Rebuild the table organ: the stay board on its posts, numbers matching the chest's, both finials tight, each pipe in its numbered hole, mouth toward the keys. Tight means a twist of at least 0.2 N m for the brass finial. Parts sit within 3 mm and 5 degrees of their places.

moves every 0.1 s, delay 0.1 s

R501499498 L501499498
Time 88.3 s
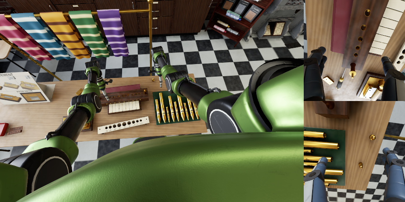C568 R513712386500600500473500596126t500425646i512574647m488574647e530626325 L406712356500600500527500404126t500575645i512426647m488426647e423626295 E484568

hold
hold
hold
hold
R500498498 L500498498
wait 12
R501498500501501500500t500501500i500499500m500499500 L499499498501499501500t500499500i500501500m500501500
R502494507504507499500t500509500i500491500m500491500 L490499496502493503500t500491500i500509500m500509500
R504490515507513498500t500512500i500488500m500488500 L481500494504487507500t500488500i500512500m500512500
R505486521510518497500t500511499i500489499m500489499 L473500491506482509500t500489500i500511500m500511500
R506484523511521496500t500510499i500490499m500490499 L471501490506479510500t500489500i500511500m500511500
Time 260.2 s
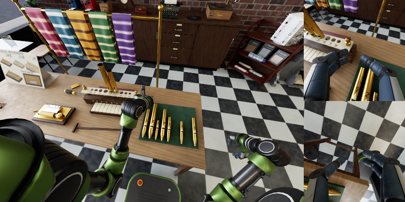C552 R615674298509600503523501403039t500471645i512528646m488527646e554658231 L486641367482562577598511514029t500524645i512478647m488478646e449657261 E511552

L557526481476506497500
L557526481476506497500
L558527481476506497500
L558527481477507497500
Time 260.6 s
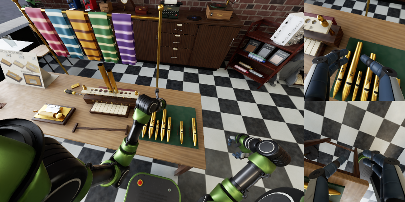C552 R615674298509600504523501403039t500471645i512528646m488527646e554658231 L506650361489580558599511504029t500524645i512478647m488478646e457656270 E511552

L558527482477507497500
L557527482477507497500
L557527482476506497500
L557527482476506497500
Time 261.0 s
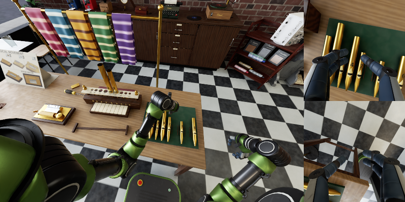C552 R615674298509600504523501403039t500471645i512528646m488527646e554658231 L528661353495594533599508493029t500524645i512478647m488478646e468651280 E511552

L556527482477506497500
L553528483479506497500
L541531487484505497500
L527531491489503497500
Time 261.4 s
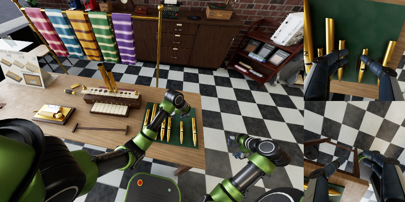C552 R615674297509600504523501403039t500471645i512528646m488527646e554658231 L546671347498600507599503485029t500524645i512478647m488478646e476646287 E511552

L513523495
hold
L500504499
hold
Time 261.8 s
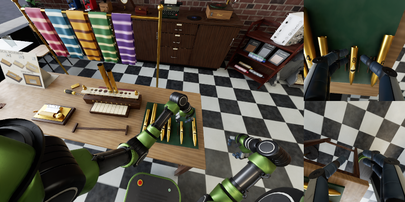C552 R615674297509600504523501403039t500471645i512528646m488527646e553658231 L551678345500600500599500483029t500524645i512478647m488478646e477646287 E511552

L499500500500500500500
hold
hold
L498507499
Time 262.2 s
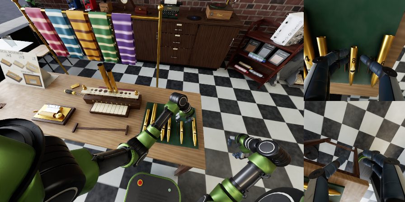C552 R615674297509600504523501403039t500471645i512528646m488527646e554658231 L552678345500600500598500483029t500524645i512478647m488478646e477646288 E511552

L497515499
L497519499
L498517500
L499512500
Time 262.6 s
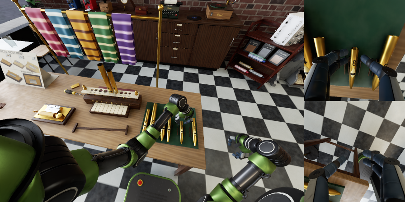C552 R615674297509600504523501403039t500471645i512528646m488527646e554658231 L551683345500600500599500483029t500524645i512478647m488478646e476646287 E511552

L499508500
hold
hold
Lm500498501
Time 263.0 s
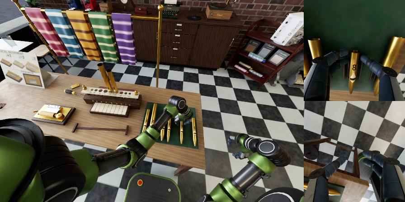C552 R615674297509600504523501403039t500471645i512528646m488527646e554658231 L551685345500600500599500483028t500524645i512478647m488479646e476646286 E511552

Lt500496500i500505500m500503501
hold
Lt500496501i500505500m500503501
Lt500496500i500505500m500504500
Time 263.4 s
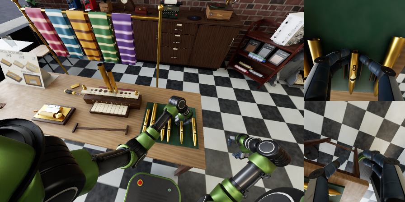C552 R615674297509600504523501403039t500471645i512528646m488527646e554658231 L551686345500600500599500483022t500520645i512481647m488483646e476646286 E511552

Lt500495500i500505500m500504500
Lt500499500i500505500m500505500
Lt500499500i500501500m500501500
Lt500488495i500509496m500509496
Lt500477489i500517492m500517493
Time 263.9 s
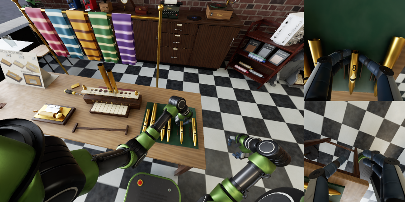C552 R615674297509600504523501403039t500471645i512528646m488527646e554658231 L551685345500600500598500483018t500519646i512484647m488484647e476647286 E511552

Lt500471483i500524488m500523489
Lt500472485
Lt500474486m500523489
hold
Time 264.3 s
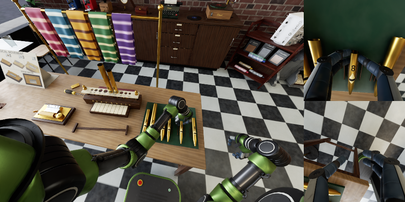C552 R615674297509600504523501403039t500471645i512528646m488527646e554658231 L551686345500600500598500483014t500515644i512485647m488485646e476647286 E511552

hold
L492485500502500499500
L483472502504500499500
L467464506508500498500t500477488i500522489m500522490
L452466509512500498500t500482492i500518492m500517493
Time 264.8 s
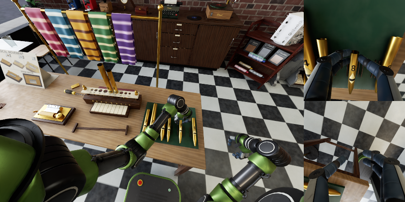C552 R615674297509600504523501403039t500471645i512528646m488527646e553658231 L546679346501600504598500483014t500515644i512485646m488485646e473648285 E511552

L442468511514500498500t500480491i500520492m500519492
L438470512515500498500t500477488i500522490m500521490
L437470512516500498500t500474487i500524489m500523489
L437470512516500498500
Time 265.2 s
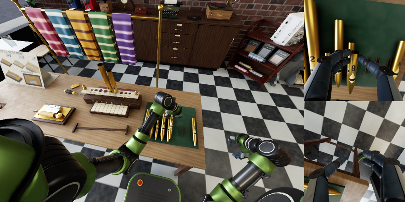C552 R615674297509600504523501403039t500471645i512528646m488527646e554658231 L530670350504598519598499482014t500515644i512485646m488485646e466652281 E511552

L437470512516500498500
L437470512516500498500
L437470512516500498500
L438470512516500498500
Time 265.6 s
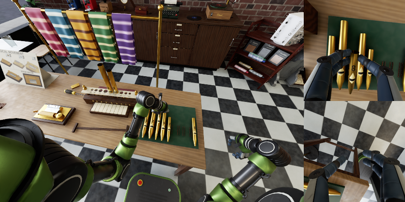C552 R615674297509600504523501403039t500471645i512528646m488527646e554658231 L509660355507593537598499482014t500515644i512485646m488485646e456655274 E511552

L438471512516499498500
L438471512516499498500
L438471512516500498500
L438471512516500498500
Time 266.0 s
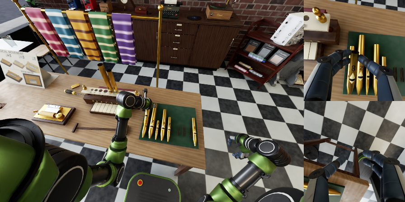C552 R615674298509600504523501403039t500471645i512528646m488527646e554658231 L487649361511583555598499482014t500515644i512485646m488485646e449657268 E511552

L438471512516500498500
L438471512516500498500
L438471512516500498500
L438471512517499497500
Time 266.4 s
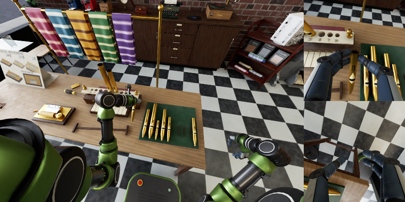C552 R615674298509600504523501403039t500471645i512528646m488527646e554658231 L469640365513573567598499481014t500515644i512485646m488485646e446657266 E511552

L438471513517499497500
L437472513517499498500
L437474514516500498500
L437476516516500498500
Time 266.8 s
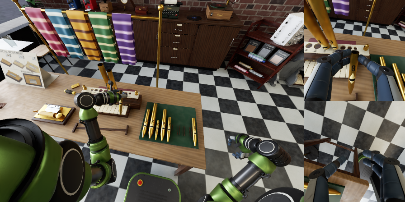C552 R615674298509600504523501403039t500471645i512528646m488527646e554658231 L448630370515558580598499482014t500515644i512485646m488485646e442657268 E511552

L437478518517500498500
L437479520517499497500
L437482522517499497500
L437485524517499497500
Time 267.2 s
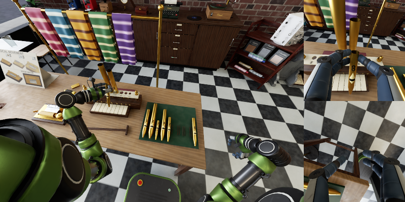C552 R616674298509600504523501403039t500471645i512528646m488527646e554658231 L428623377518541589598499481014t500515644i512485646m488485646e435655273 E511552

L437489527517499498500
L438494529517499498500
L439497532517499497500
L440500533517500497500
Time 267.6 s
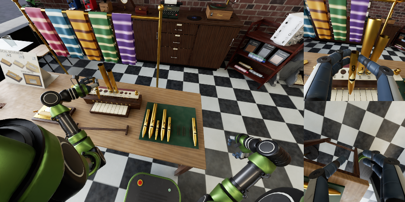C552 R616674298509600504523501403039t500471645i512528646m488527646e554658231 L407619387518523596598500481014t500515644i512485646m488485646e426652279 E511552

L441501534517500497500
L444502533516499498500
L460501523511499498500
L479500512506499499500
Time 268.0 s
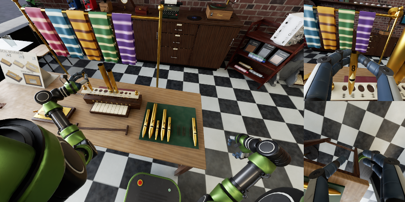C552 R616674297509600504523501403039t500471645i512528646m488527646e554658231 L388620399519504598598500481014t500515644i512485646m488485646e416647287 E511552

hold
Lt500480492i500521491m500520491
Lt500483494i500518492m500517493
hold
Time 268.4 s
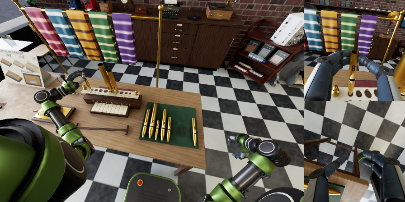C552 R616674297509600504523501403039t500471645i512528646m488527646e554658231 L384619401519500598598500481014t500516644i512485646m488485646e413644289 E511552

Lt500482493
hold
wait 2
L501500502500503500500
L501503505500505500500
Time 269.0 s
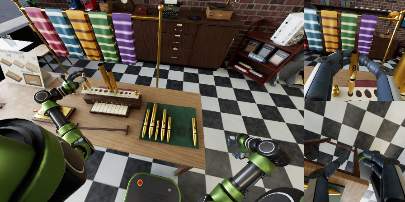C552 R616674297509600503523501403039t500471645i512528646m488527646e554658231 L384620401519500598598500481014t500517645i512486646m488486646e413644289 E511552

L501511506500505500500
L501520503
L501530500
L501536499
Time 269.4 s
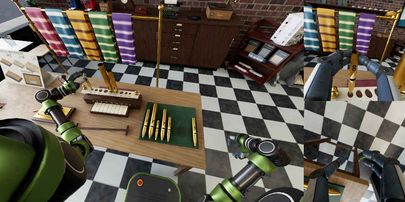C552 R616674297509600503523501403039t500471645i512528646m488527646e554658231 L385624403523500597597500477014t500517645i512486646m488486646e412643291 E511552

L501535498
L501530499
L501522499
L501515499
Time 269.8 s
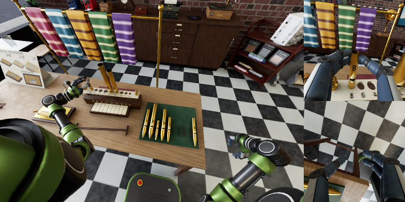C552 R616674297509600504523501403039t500471645i512528646m488527646e554658231 L385635403524500597597500476014t500517645i512486646m488486646e413644290 E511552

L501510499
L501506498
hold
L500501499
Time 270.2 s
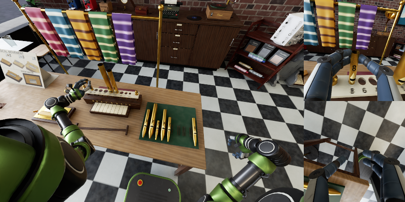C552 R616674297509600504523501403039t500471645i512528646m488527646e554658231 L385639403524500597597500476014t500517645i512486646m488486646e413644289 E511552

L500500499
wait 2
L500499499t500490497i500509497m500508497
Lt500499500i500501500m500501500
Lt500501500i500499500m500499500
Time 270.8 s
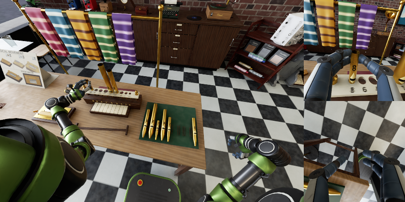C552 R616674298509600504523501403039t500471645i512528646m488527646e554658231 L385639403524500597597500476015t500517645i512486646m488486646e413644289 E511552

Lt500502500i500497500m500497500
L500498497t500503499i500496499m500496499
L500498494t500504500m500496500
L499498493t500502500i500496500
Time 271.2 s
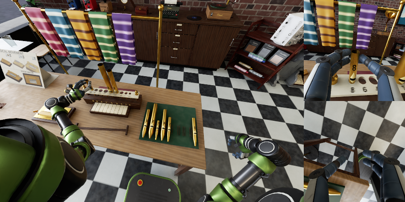C552 R616674297509600503523501403039t500471645i512528646m488527646e554658231 L385640403524501597597500476021t500520645i512483646m488483646e413644289 E511552

L499498490t500501500m500497500
L497497483t500501500m500498500
L498495474t500503500i500496500m500496500
L511496468497500501500t500503500
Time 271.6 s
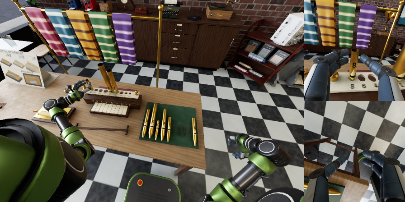C552 R616674297509600504523501403039t500471645i512528646m488527646e554658231 L384639400524501597597500476026t500522645i512479646m488479646e413645287 E511552

L529498466493500501500
L547502471489500502500
L560506478486500503500
L566508483485500503500
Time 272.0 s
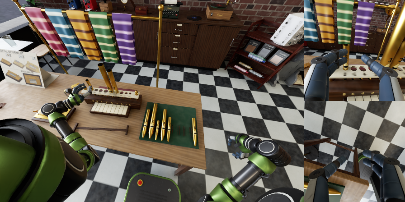C552 R616674298509600503523501403039t500471645i512528646m488527646e554658231 L393639389523509597597499477033t500525645i512476646m488476646e424652277 E511552

L569509485485500503500
L569510486485500503500
L568510486485500503500
L568509486485500503500
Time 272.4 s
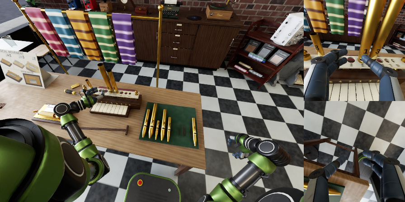C552 R616674298509600503523501403039t500471645i512528646m488527646e554658231 L413643384522525594597499478033t500525645i512476646m488476646e433655270 E511552

L568509486485500503500
L568510486485500503500
L568510485485500503500
L568510486485500503500
